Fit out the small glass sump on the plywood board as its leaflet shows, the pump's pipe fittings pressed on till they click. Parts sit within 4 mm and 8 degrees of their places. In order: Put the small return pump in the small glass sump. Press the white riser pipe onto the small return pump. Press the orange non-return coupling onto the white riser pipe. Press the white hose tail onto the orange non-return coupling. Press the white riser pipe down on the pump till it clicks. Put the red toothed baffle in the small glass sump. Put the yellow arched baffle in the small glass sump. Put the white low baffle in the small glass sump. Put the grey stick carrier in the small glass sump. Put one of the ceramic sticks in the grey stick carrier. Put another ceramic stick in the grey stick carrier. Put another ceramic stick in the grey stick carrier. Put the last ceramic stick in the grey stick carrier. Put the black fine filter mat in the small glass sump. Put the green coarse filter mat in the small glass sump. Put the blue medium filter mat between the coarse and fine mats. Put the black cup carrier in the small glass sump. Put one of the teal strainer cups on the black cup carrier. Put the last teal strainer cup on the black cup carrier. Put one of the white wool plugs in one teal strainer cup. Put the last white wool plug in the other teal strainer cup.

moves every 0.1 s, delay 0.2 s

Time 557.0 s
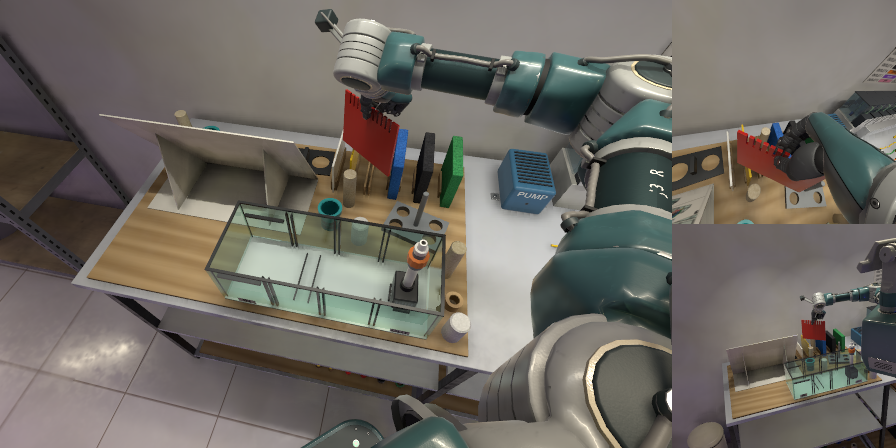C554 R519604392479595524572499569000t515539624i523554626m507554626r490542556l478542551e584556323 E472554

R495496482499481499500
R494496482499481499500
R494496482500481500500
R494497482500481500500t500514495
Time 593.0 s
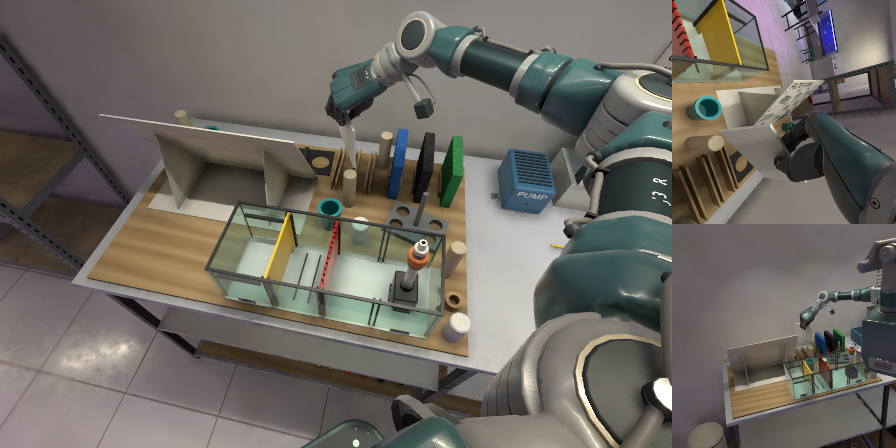C555 R507612399487588545404500473000t515539624i523554626m506554625r490542556l478542551e584559322 E472554

B501501495
B501502486
B502503474
B502504464
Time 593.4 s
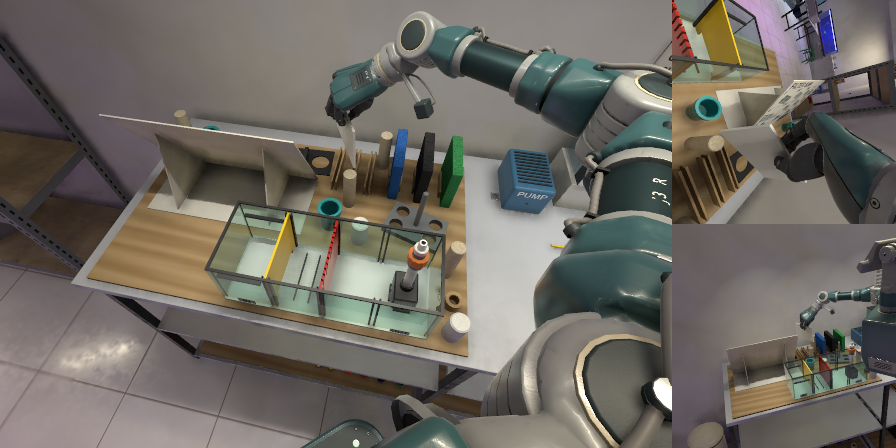C555 R507612399487588545404500473000t515539624i523554626m506554625r490542556l478542551e584559322 E472554

B503506454
B504507446
B504507439
B505508432
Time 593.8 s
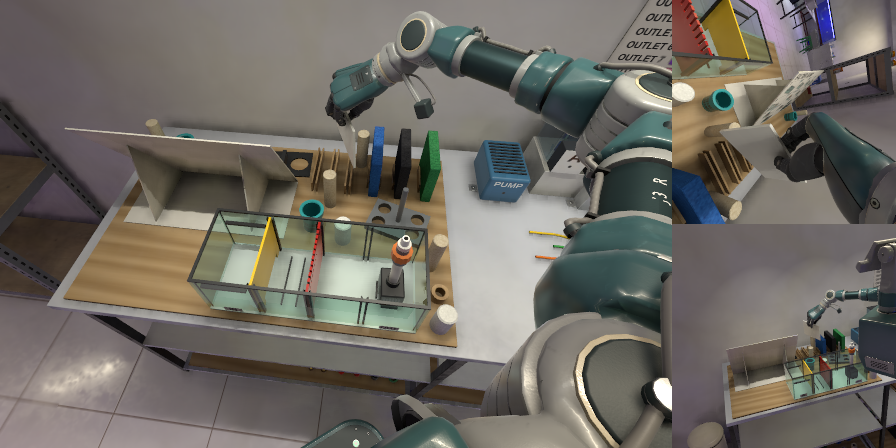C555 R507612399487588545404500473000t515539624i523554626m506554625r490542556l478542551e586559321 E472554

B505509426
B506510422
B506510420
B506510418
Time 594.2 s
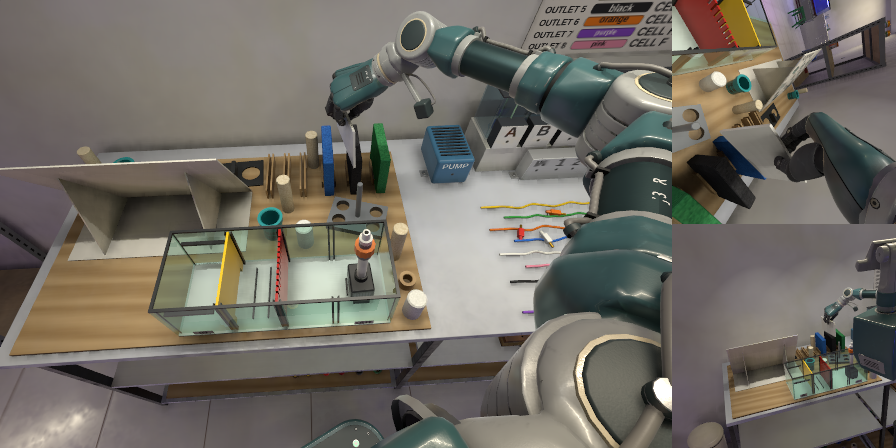C555 R507612399487588545404500473000t515539624i523554626m506554625r490542556l478542551e587559320 E472554

B506509417
B506509418
B506509421
B505509426
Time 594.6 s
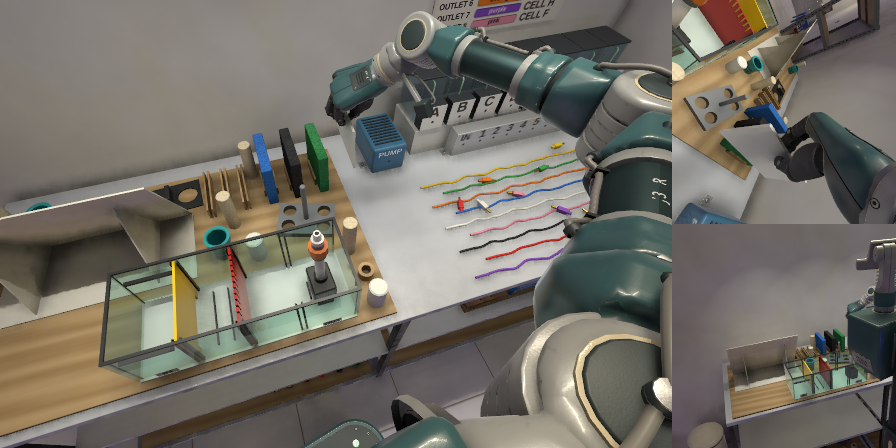C554 R507612399487588545404500473000t515539624i523554626m506554625r490542556l478542551e587559320 E472554

B505509431
B504508437
B504507444
B503505453
